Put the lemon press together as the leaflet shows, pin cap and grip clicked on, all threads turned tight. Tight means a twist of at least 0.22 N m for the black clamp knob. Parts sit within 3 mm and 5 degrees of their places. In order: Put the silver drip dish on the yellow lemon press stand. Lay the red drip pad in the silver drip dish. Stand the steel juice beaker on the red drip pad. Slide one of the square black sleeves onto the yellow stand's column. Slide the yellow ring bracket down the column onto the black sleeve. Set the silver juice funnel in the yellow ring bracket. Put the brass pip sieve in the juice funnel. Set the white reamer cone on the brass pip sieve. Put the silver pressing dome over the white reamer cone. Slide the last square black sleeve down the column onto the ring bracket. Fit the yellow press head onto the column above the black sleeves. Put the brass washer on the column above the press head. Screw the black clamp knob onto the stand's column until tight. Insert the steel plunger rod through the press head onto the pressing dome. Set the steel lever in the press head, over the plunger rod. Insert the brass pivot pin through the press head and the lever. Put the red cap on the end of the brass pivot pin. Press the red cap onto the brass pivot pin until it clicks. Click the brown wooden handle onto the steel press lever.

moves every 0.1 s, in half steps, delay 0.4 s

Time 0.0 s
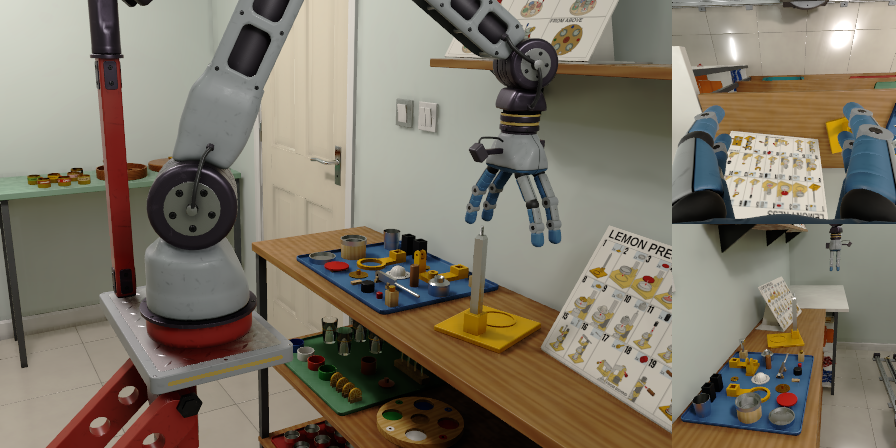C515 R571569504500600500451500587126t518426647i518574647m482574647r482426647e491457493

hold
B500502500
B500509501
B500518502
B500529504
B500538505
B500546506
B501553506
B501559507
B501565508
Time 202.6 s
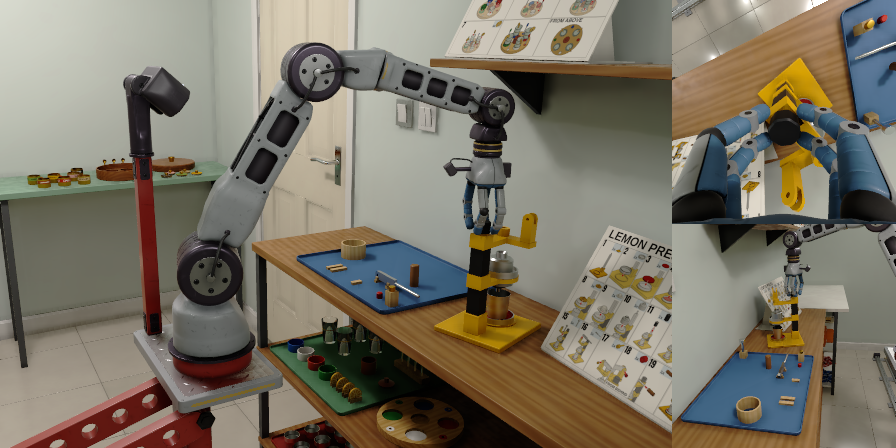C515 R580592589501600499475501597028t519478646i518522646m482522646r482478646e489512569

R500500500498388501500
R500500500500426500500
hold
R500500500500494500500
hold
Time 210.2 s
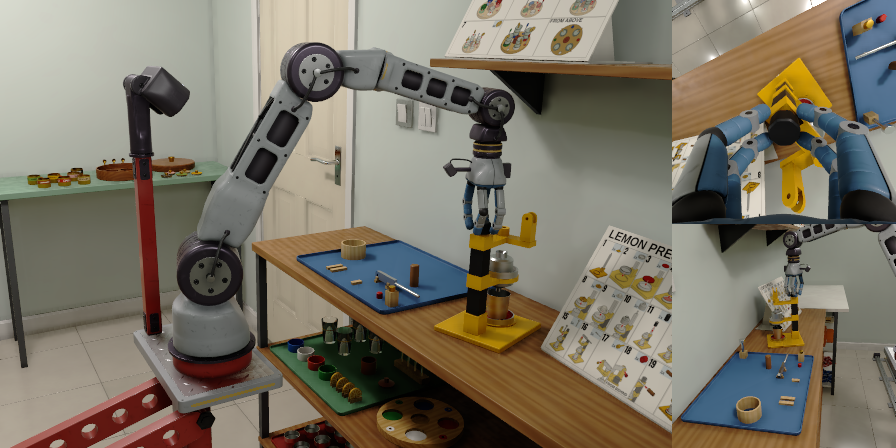C515 R580592589501600500476501597028t519478646i518522647m482522647r482479646e489512569

R500500500498380501500
R500500500498404501500
R500500500500448500500
hold
hold
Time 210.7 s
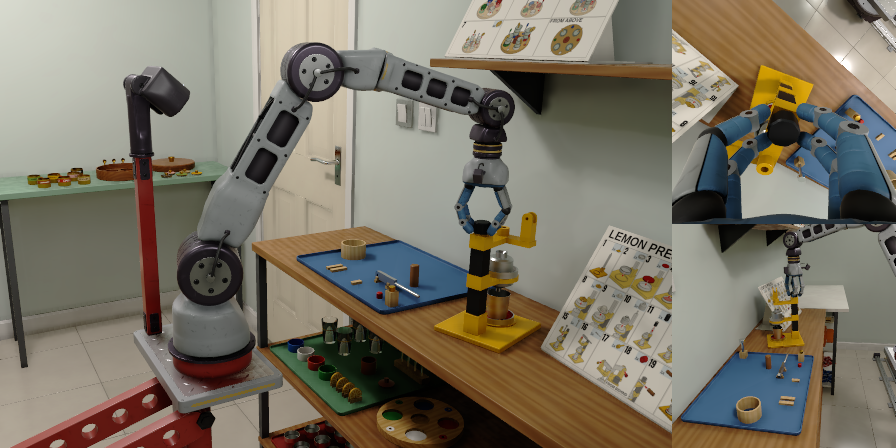C515 R580592589501600499404501530028t519478646i518522647m482522647r482479646e489512569

hold
hold
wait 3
R502502499t500503500i500497500m500497500r500503500
R502502499500502500500t500505500i500495500m500495500r500504500
Ri500495500m500495500r500504500
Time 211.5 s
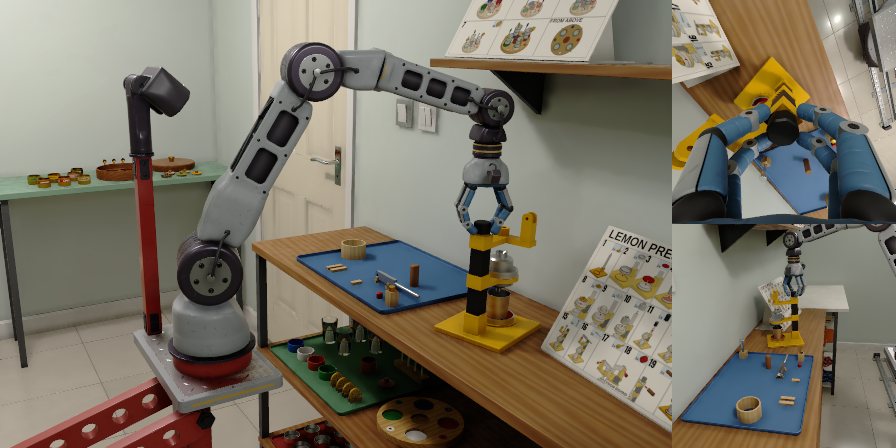C515 R580592589501600499400501497028t519478646i518522647m482522647r482479646e489512569

R500498500500504500500t500505500i500495500m500495500r500504500
R500500500500514500500t500503499i500495499m500495499r500504499
R500500500500530500500t500511495i500483493m500482493r500517493
R500500500500564500500t500512494i500481491m500480491r500520491
R500498500500596500500t500507497i500486494m500486494r500515494
R500498500500614500500i500488495m500488495r500513495
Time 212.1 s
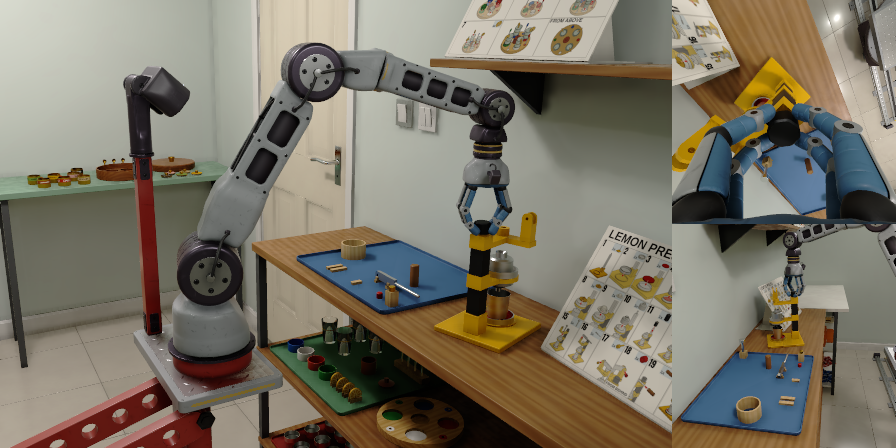C515 R580593589501600499400501499016t519484646i518516647m482517647r482483647e489512569

R500498500500618500500t499506498i500487494m500487494r500514494
R500498500500620500500
R500498500499620498500
R499498498499620498500i500488495
R499498498500620500500i500487494
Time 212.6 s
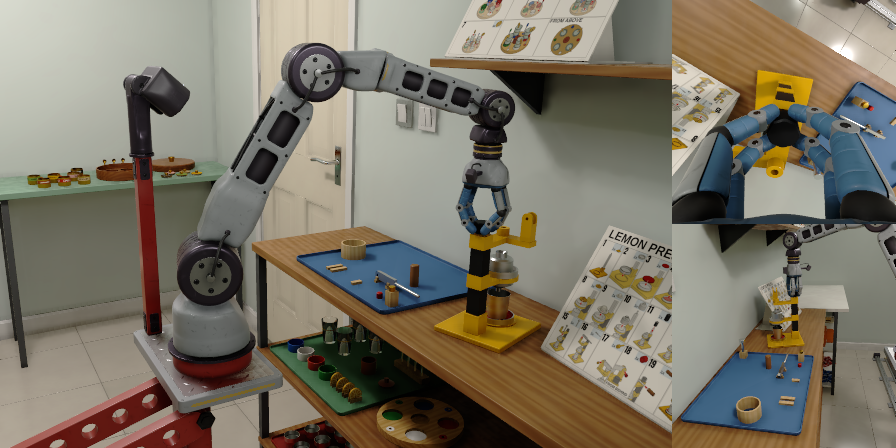C515 R580593589500600499423501563008t519488644i518513645m482513645r482486645e489512569

R501498498500620500500
R499498498500620500500t500508497i500485493m500485493r500516493
R499498498499620498500t500509496i500484492m500483492r500517492
R499498498499620498500i500483492m500482492r500518492
R499498498500620500500m500483492r500517492
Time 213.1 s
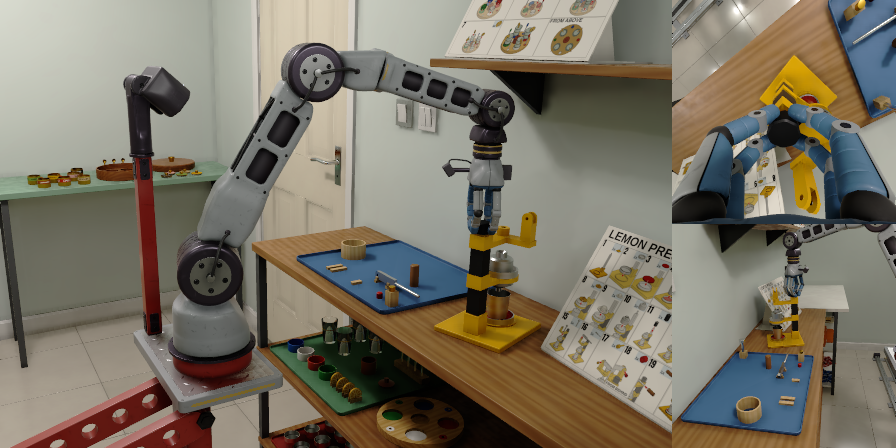C515 R580593589500600499515501599008t519488645i518513645m482513645r482486645e489512569

R499498498502620499500t499508497i500484493r500516493
R499498498500620500500
R499498498499620498500t499507497i500485493m500484493
R499498498499620498500
R499498498499614498500
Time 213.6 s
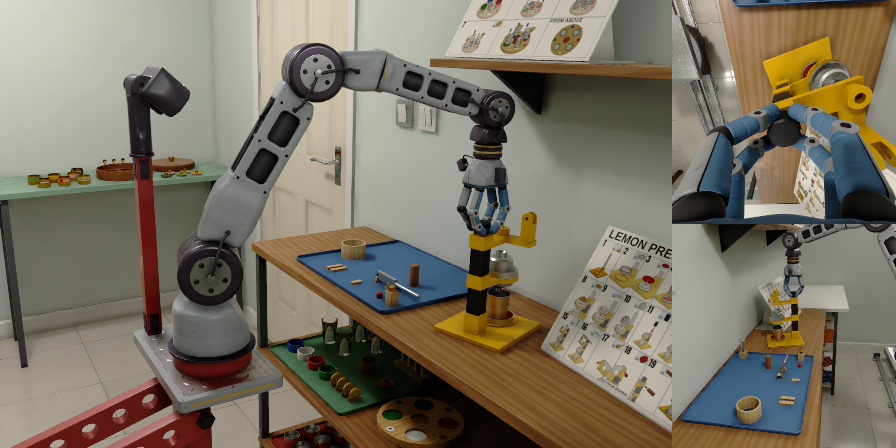C515 R580593589500600499588500547008t519489644i518513645m482513645r482487645e489512569

R499498498500576500500i500486494m500485494r500515494
hold
hold
hold
R498498499500540500500
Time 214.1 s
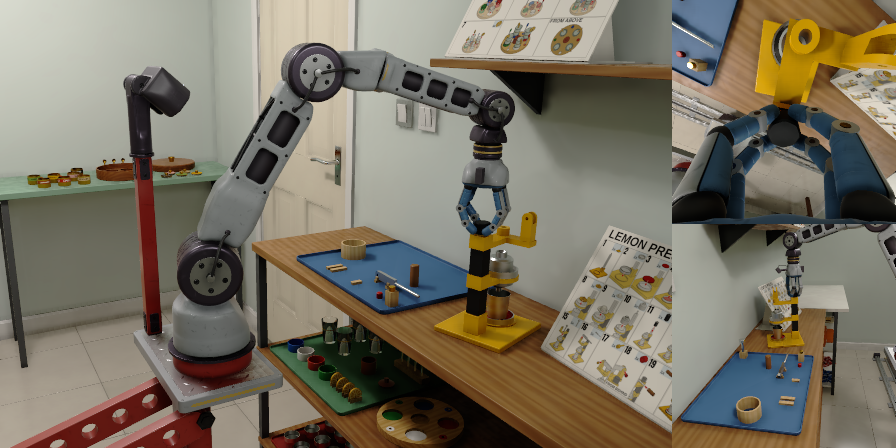C515 R580593589501600499582499443008t519488645i518512645m482513645r482487645e489512569

R498498499500582500500t500507497i500487494m500486494r500513494
R498498499500604500500
R499498498500600500500
R499498498500566500500i500488495
R498498499500530500500
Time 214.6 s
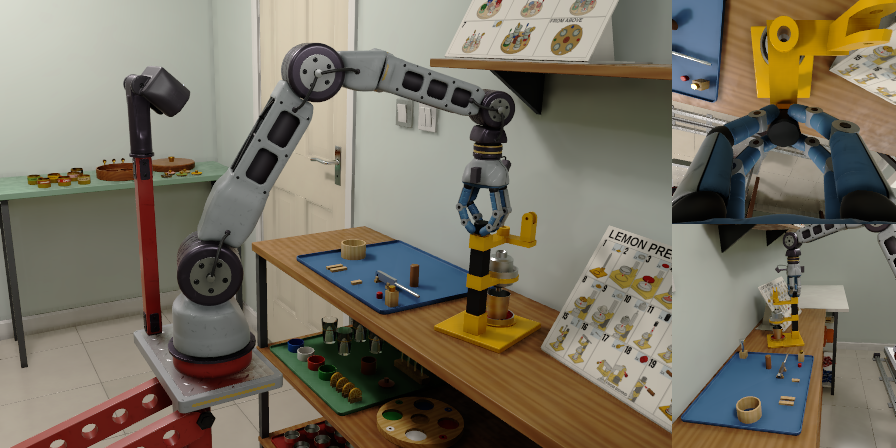C515 R580593589501600499574499432008t519488645i518512645m482513645r482487645e489512569

hold
hold
R498498499500546500500
R498498499500586500500
R498498499500574500500
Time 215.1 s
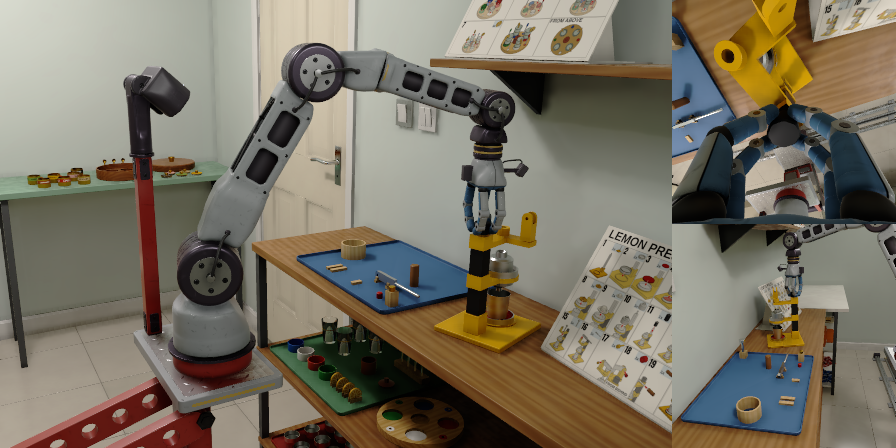C515 R580593589501600499517499402008t519488645i518512645m482513645r482487645e489512569

R498498501500534500500
Rt500509496m500485493r500513494
hold
hold
R498498501500528500500t499510496i500488494r500514494
